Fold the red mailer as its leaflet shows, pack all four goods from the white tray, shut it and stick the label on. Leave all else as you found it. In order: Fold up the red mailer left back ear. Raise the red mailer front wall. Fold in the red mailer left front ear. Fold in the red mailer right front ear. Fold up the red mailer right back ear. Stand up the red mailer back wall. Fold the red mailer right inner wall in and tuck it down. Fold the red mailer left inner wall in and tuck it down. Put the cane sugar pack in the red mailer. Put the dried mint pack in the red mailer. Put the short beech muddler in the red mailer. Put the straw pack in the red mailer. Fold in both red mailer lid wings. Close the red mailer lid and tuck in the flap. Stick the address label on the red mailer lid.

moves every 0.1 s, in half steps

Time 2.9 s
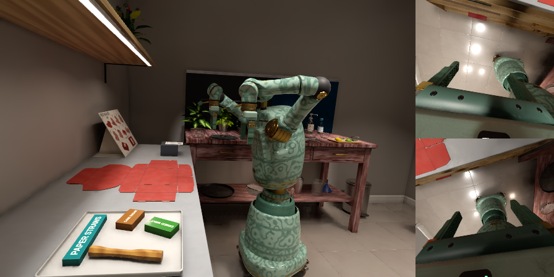C510 R512548605500600500491500600110e521500677 L544546497500600500491500600110e616487501

hold
R502492500 L502494500
R504478500e512474499 L504480500e504482500
R506462500500500502500e522452500 L506462500500500502500e506462500
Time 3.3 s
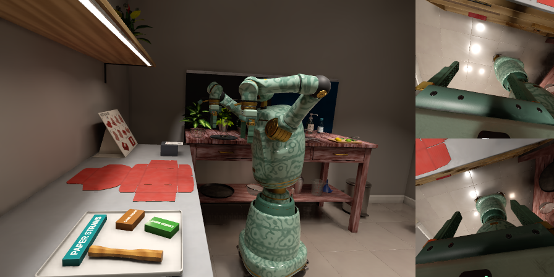C510 R512545605500600500491500600110e522498677 L544543497500600500491500600110e617485501

R506448500e526442498 L506448500e506448504
R504446500e524446496 L504444500e502452502
R500452500e520452498 L500452502e500454500
R498458500e518454497 L498458500e498454500
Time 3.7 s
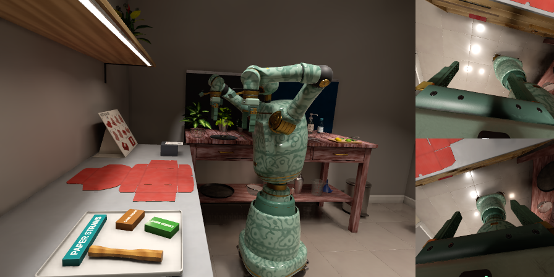C510 R513534605499600500491500600110e527486677 L545532497499600500491500600110e618475502

R500460502e516456497 L498460500e496452502
R498464502e514460497 L500464500e496452502
R496478500500500498500e508468497 L498478500e494460496
R496494500 L498492500500500498500e494482496
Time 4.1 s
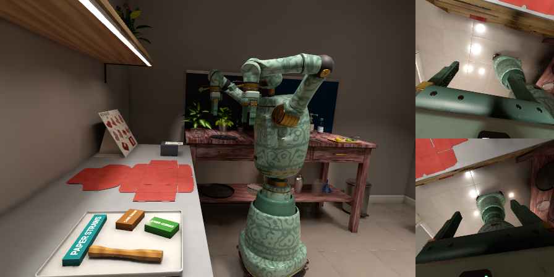C510 R512527605500600500491500600110e530478676 L544526497499600499491500600110e617465502

L498500500
L498500502500500500500
L500496502
hold
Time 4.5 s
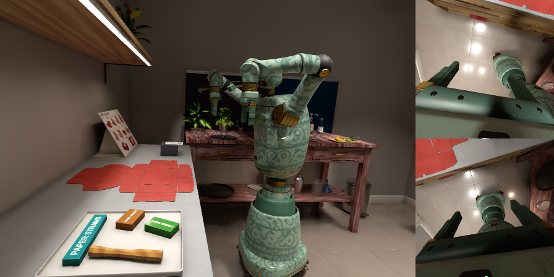C510 R512528605501600500491500600110e530478676 L544527497500600499491501600110e616465502

R509498493492508495500 L507508487502496504500e515518485
R516498475471526482500 L516534455503484514500e543556457
R523494464456544469500 L514548447510474527500e564578449
R517488467453556460500 L493540487527470540500e572582457
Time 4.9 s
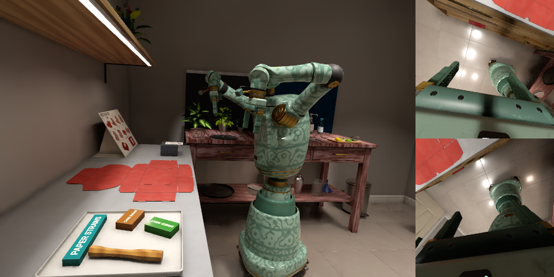C510 R516527600514596477516521597110e526484681 L546534490485599505478492597110e624474495

R510484479458560453500 L469524536542470547500
R503482486460560447500 L450516574557476547500
R501482488464558443500 L446518598559490537500
R499482488469556437500 L454530621550508522500
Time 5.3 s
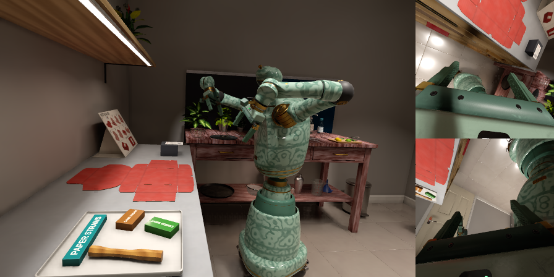C510 R516523596531576443564528571110e522500693 L536539506455581537475449582110e633491488

R499482490473552434500 L467536636539524509500
R496482494477548430500 L479538645530534498500
R496482494480544428500e505562537 L487534637525536492500
R494482494482542424500 L493526618523528486500
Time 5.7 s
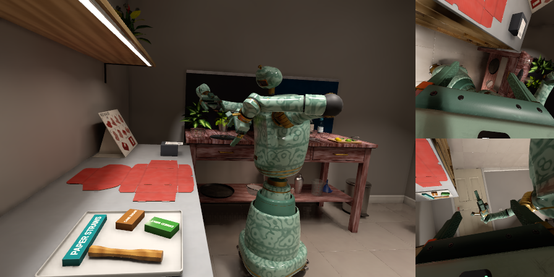C510 R515520595539546420591494541110e522515701 L530547535468571563492432573110e620504480

R494482496486538423500 L497520594520520479500
R492484497486534421500 L498514572514512477500
R490486497488530419500 L498510556508506477500
R490488499490528417500 L496510548500506480500
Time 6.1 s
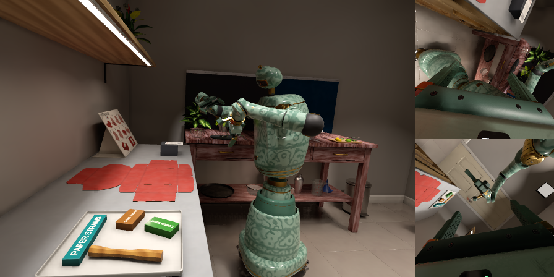C510 R513517594536517408580444521110e524527706 L529550550485569571485427567110e602523477

R490488497490524417500 L495514544491508483500
R488490499491522415500 L493516542485510487500
R486492499493520415500 L491516541477512490500
R488494499493516415500 L491518537468514494500
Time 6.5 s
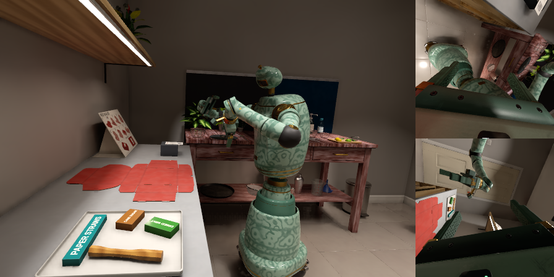C510 R510515594525495403541410516110e527537710 L528553558496577564484436575110e584536482

R488496499493514413500 L490518531460514497500
R486500499493512413500 L488514519454510500500
R486502499495512413500 L490510505450508502500
R486504497495512413500 L493506489446508504500
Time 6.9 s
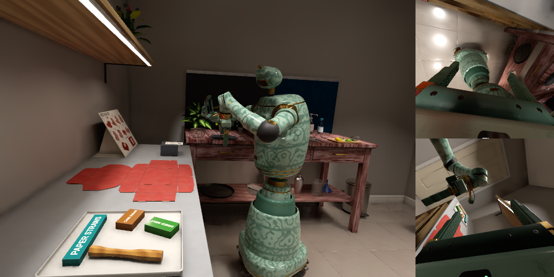C510 R507515593505479402473406519110e530541713 L525557562502595531491469595110e565533490

R488506497497510415500 L496502478445504506460
R488510499497510415500 L500500470451500506460
R490512501498512418500 L504500470464496503460
R492514501500514422500 L505500482482498501460
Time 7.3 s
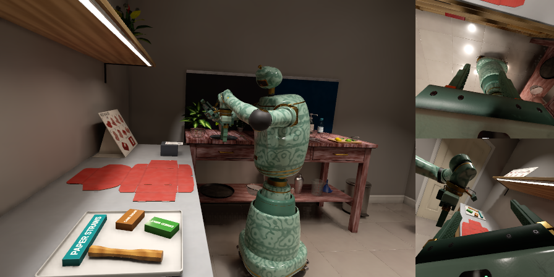C510 R504518593484481403425439524110e531540716 L525557556499600500491500600049e557522494

R494516504504514424500 L502498494496500500460
R496518506506516428500 L502498500500500500466
R497518508507518432500
R499520512511520437500
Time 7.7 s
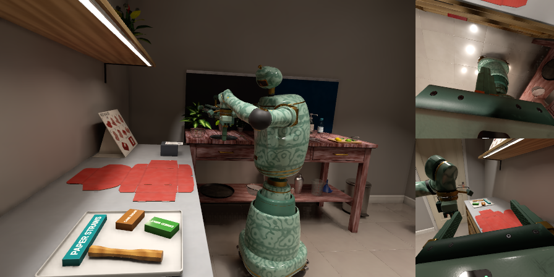C510 R503521594468496405408478532110e531533718 L525557556500600500491500600000e557521494

R499522518513522441500 L500500500
R498522522514524443500
R496524528518528445500
R491528535522530448500
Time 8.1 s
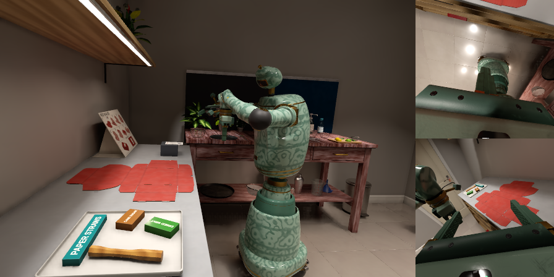C510 R502527600454527415415515550110e530522719 L525557556500600500491500600000e557521494

R492534546524532450500
R496538556526536450500
R503542566528538450500
R510546579532538450500
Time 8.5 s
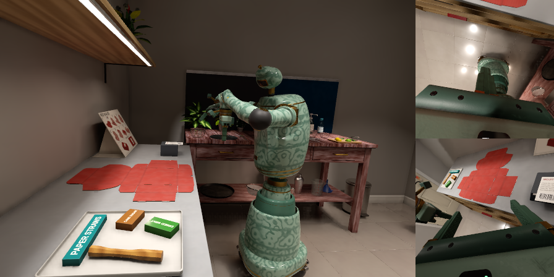C510 R501536613450559437440530575110e532509720 L525557556500600500491500600000e557521494

R519552592534538448500
R526554602538536449500
R535556611540534447500
R547554620541532443500
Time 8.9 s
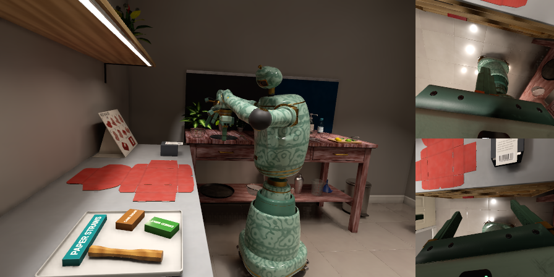C510 R507547635466589469473522594110e537500724 L525557556500600500491500600000e557521494

R550552626543528443470
R548552632545522443500
R537544613536514451500
R519524564520506471500
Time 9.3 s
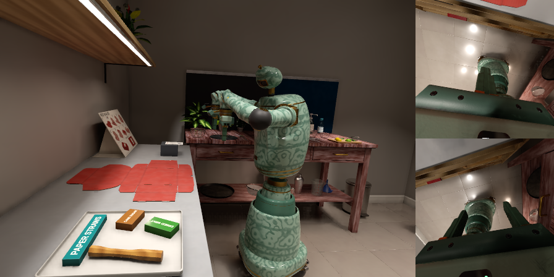C510 R516557660498600498491502600080e543498729 L525557556500600500491500600000e557521494

hold
hold
hold
hold
hold
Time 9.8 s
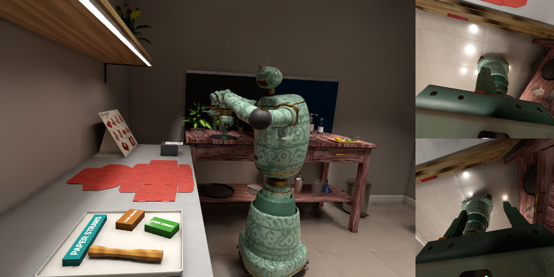C510 R516557661499600500491500600080e543497729 L525557556500600500491500600000e557521494

hold
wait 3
L504498500
hold
hold
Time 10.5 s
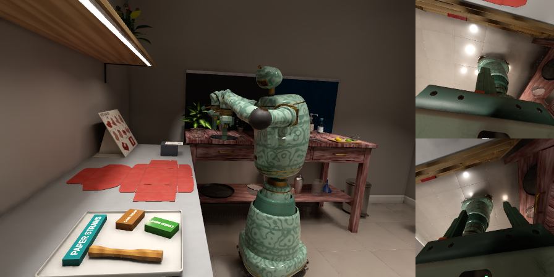C510 R516557661499600500491500600080e543497729 L525557556500600500491500600000e557521494

L500500500
hold
hold
B502502500
B504505500
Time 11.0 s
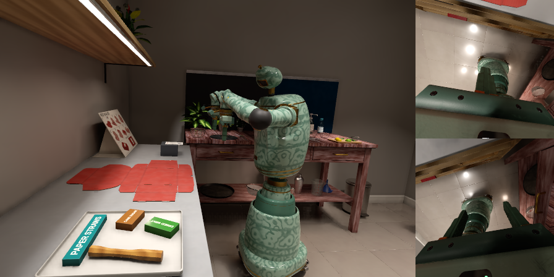C510 R516557661499600500491500600080e543497729 L525557556500600500491500600000e557521494

B507508500
B509511501
B511514501
B514517501
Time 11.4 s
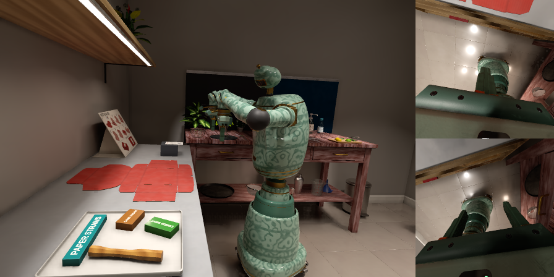C510 R512557656499600500491500600080e539497724 L522557551500600500491500600000e554521489

B516519500
B518521501
B519523501
B521526501
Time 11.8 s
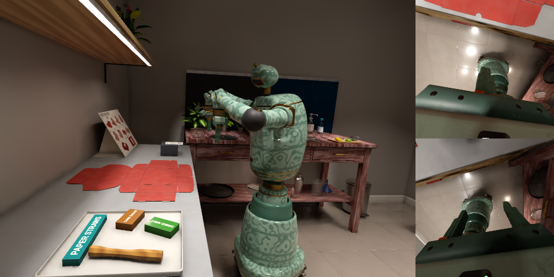C510 R506557646499600500491500600080e532497714 L515557542500600500491500600000e547521480

B523528501
B525529501
B525530501
B526531501
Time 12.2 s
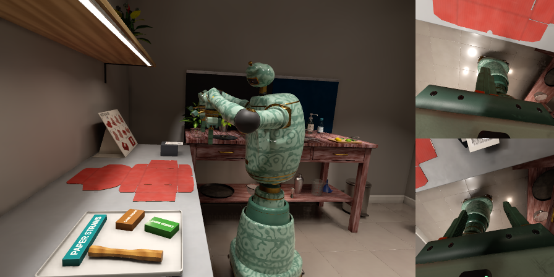C510 R496557633499600500490500600080e523497701 L506557528500600500490500600000e538521466

B527532501
B527533502
B527533502
B528533501
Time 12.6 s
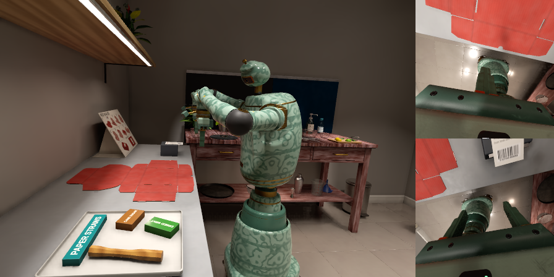C510 R486557617499600500490500599080e512497685 L497557513500600500490500599000e529521451

B528533501
B527532501
B526531501
B525530501
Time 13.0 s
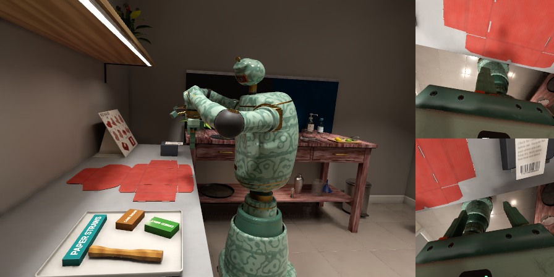C510 R476557602499600500490500599080e502497670 L487557497500600500490500599000e519521436

B524529501
B522527501
B521526501
B520524501
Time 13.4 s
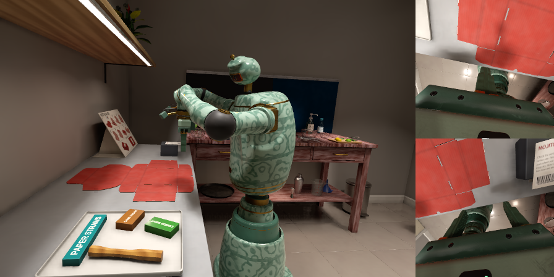C510 R466557588499600500489500599080e493497658 L477557483500600500489500599000e511521423

B518521501
B516519501
B513516501
B511514501
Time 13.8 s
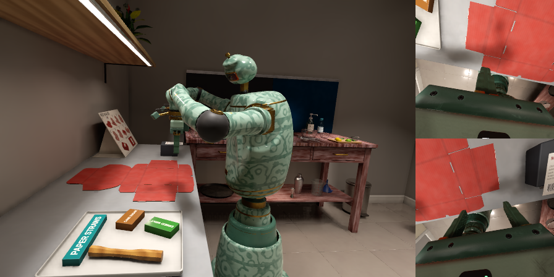C510 R461557580499600500489500599080e487497648 L472557475500600500489500599000e505521414

B509511501
B507508500
B504505500
hold
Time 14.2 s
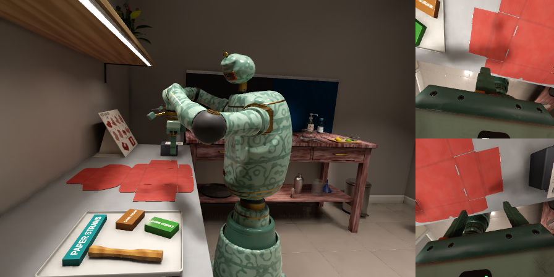C510 R458557575499600500489500599080e484497644 L470557471500600500489500599000e503521410

hold
hold
hold
hold
hold
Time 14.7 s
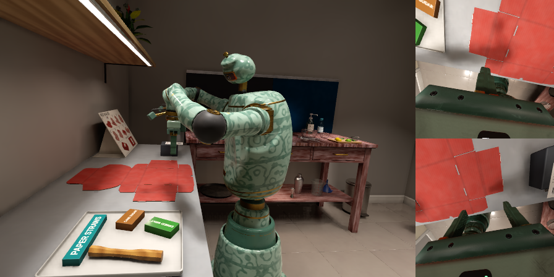C510 R458557575499600500489500599080e484497644 L470557471500600500489500599000e503521410

R494512479 L478510498498500500500
R483526457 L452522498
R473540434 L426536496496500500500
R468548421 L412542493496500500500
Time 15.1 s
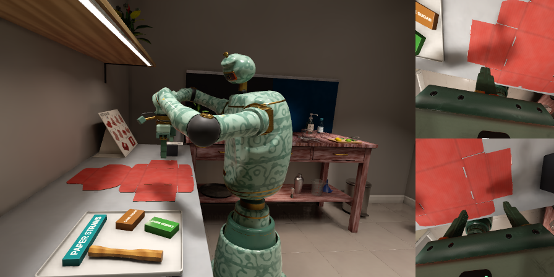C510 R454563565500600500489500599080e477498637 L458563470500600498489502599000e499524413

R468552415500500500500 L404546495494500500500e461544543
R467554411 L400546494494500502500e460548551
R467552413 L404546495494500502500e462542555
R470548419 L412542495494500502500e466536553
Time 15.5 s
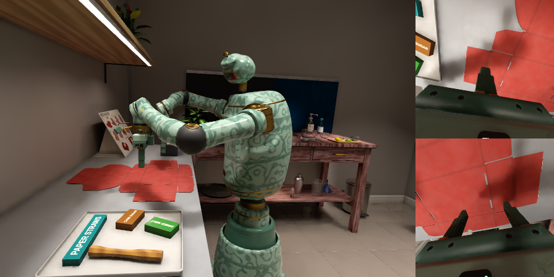C510 R448574549500600501489499599080e466503618 L440571469502600494489506599000e490533423

R477540436 L428534496e472530548
R482530452 L444524498496500504500e479524540
R490514473 L470512500e490514521
hold
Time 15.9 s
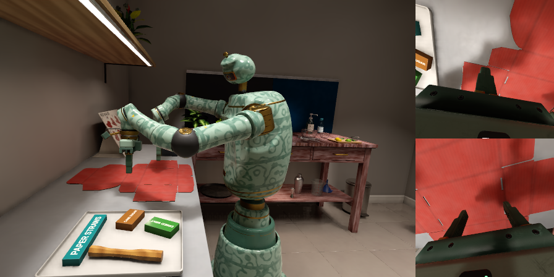C510 R445580538500600500489500599080e462508607 L429577468501600491489509599000e485538432

L500498500
hold
hold
R498516498 L498516496
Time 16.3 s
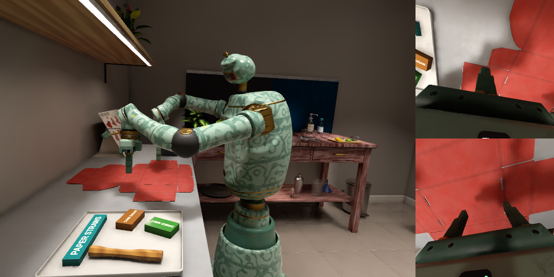C510 R444580538500600500489500599080e462508607 L428577468501600491489509599000e486538432

R498532494500502498500 L496536494
R497550492 L495556492
R495560490502500500500 L493566489500502500500
R497562492 L492566493
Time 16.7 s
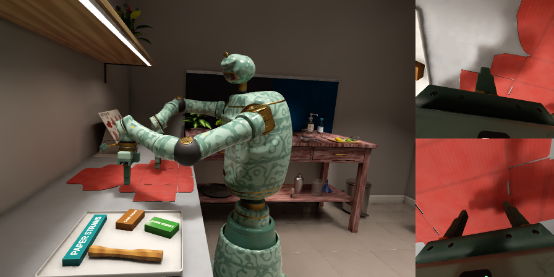C510 R444592536501600501489499599080e460515604 L427590465501600491490509599000e487545433

R498554496500500500500 L496556498
R500540500 L498542502
R502528500 L500530504
R500518500 L499514510
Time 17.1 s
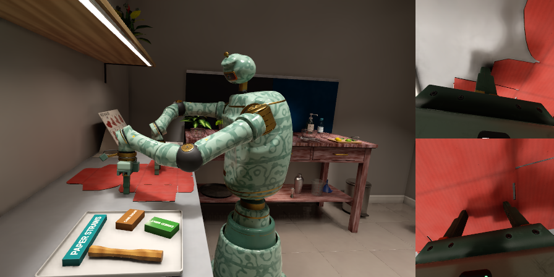C510 R443598536500600501490499599080e460520603 L427598466501600491490509599000e488551435

L499504516e499510512
L497502516502500500500
L497500510
hold
L497498508
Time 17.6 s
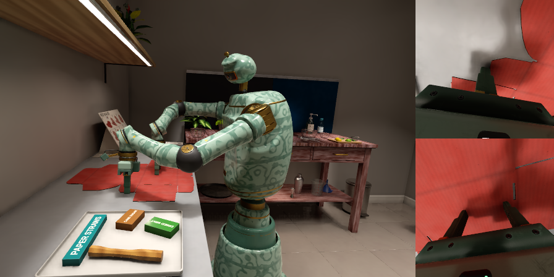C510 R443598536500600501490499599080e460520603 L427598467501600491489509599000e488552437

L497494508
L498492506
L497488508
L497482510
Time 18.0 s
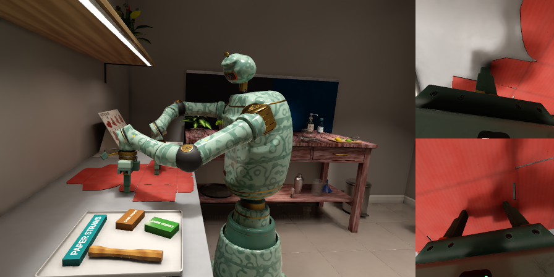C510 R443598536500600501490499599080e460520603 L427597467501600490490510599000e488551436

L499474514
L499468516
L498464522
L498468522
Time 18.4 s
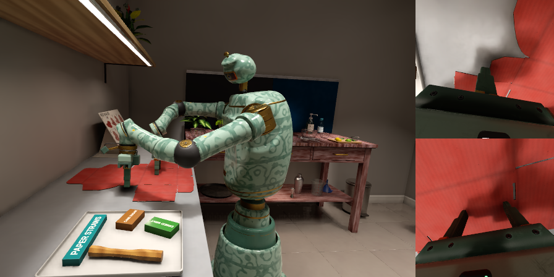C510 R443598536500600501490499599080e460520603 L426591469501600490489510599000e486547436

L500494506
L501524486
L502544480
L501548484
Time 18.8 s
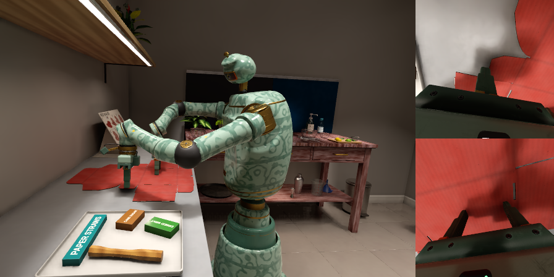C510 R443598536500600501490499599080e460520603 L427594467501600491490509599000e487549435

L498530500
L497508514
L496480520
L496462522
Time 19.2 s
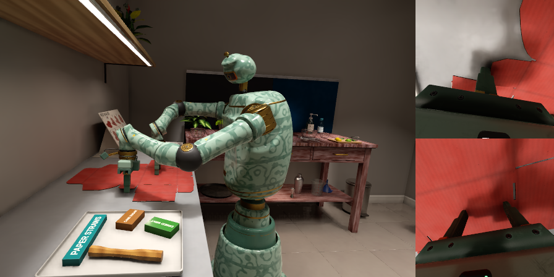C510 R443598536500600501490499599080e460520603 L427597467501600491489509599000e487550436

L498452528
L498454532
L497460540
L497468544e482482525
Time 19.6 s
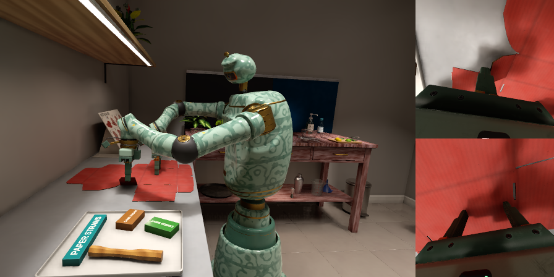C510 R443598536500600501490499599079e460520603 L426586473500600491489509599000e484544438

L496476548e482488531
L496486550
L494494552
L494502552
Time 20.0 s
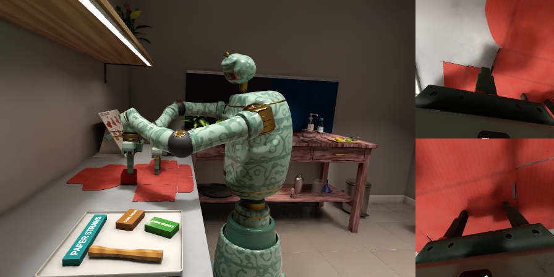C510 R443598536500600501490499599079e460520602 L425582484501600491490509599000e480541445

L494512550
L494520546
L495530540
L496540532
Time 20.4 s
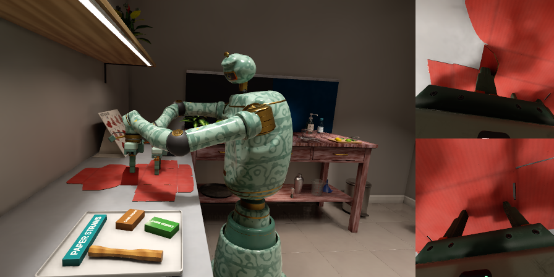C510 R443598536500600501490499599079e460520602 L424586493501600491490509599000e478543453

L496544524
L497540514
L498532506
L498524504
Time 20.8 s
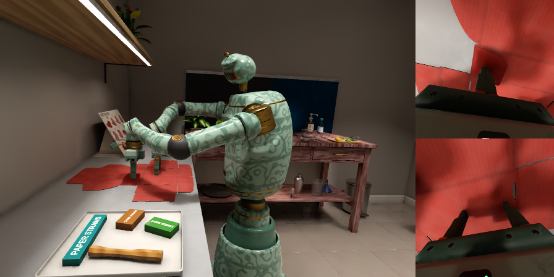C510 R443598536500600501490499599079e460520602 L424594497501600491490509599000e479547456

L498514502
L498504500
L498482498
L500458498e494482496
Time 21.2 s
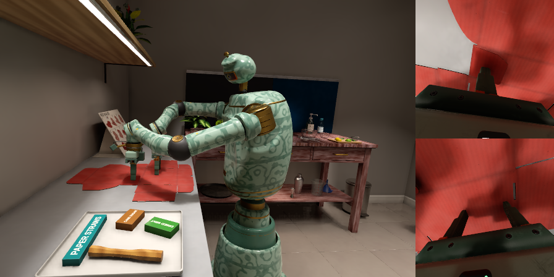C510 R443598536500600501490499599079e460520602 L424594497501600491490509599000e479547457

L500434500e490468495
L500422502500502500500
L514426503500512498500
L530442506502524496500
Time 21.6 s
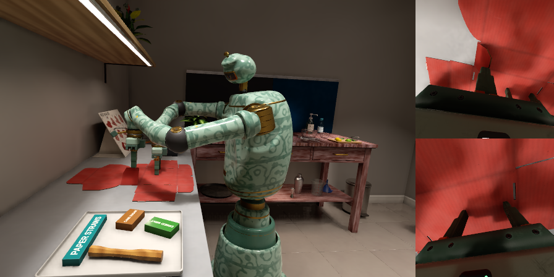C510 R443598536500600501490499599079e460520602 L425579498500600492493508599000e477539454

L547468510502538496500
L561492513504550494500
L567504515504556494500
L569506515504558494500
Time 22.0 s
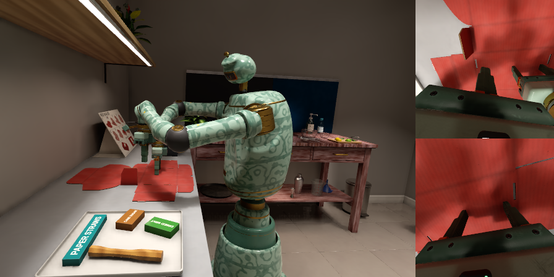C510 R443598536500600501490499599079e460520602 L437575501500600495526505596000e478538448

L569506515505556492500
L569506515505556492500
L569506515504556494500e508500479
L571506516504556494500e506498480
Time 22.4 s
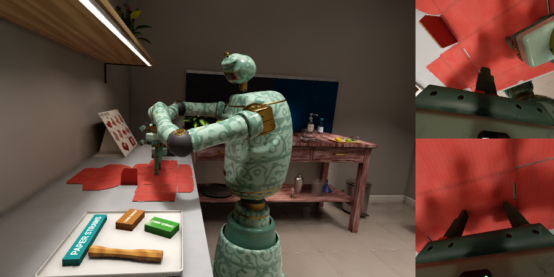C510 R443598536500600501490499599079e460520602 L452576504502600498563501578000e481540443

L569504515505558492500e507506489
L569504517505558492500
L571504518504556494500e504506496
L573506516504556494500e502506496
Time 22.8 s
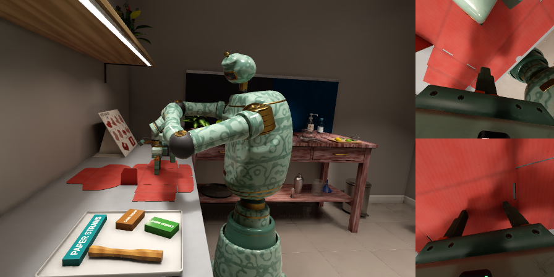C510 R443598536500600501490499599079e460520602 L467576508504600500589496545000e482541441

L579510516504554494500
L587516517504548494500
L589524513504532494500
L581526510502518496500e507530509
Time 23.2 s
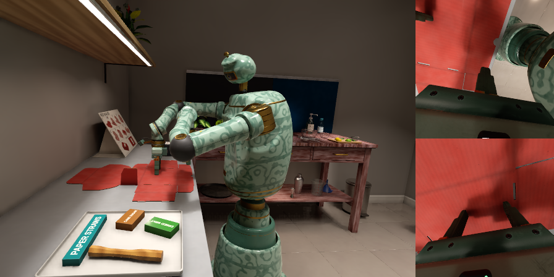C510 R443598536500600501490499599079e460520602 L485579512507600501599493513000e483545442

L562524507e505526510
L540518505
L520510502
hold
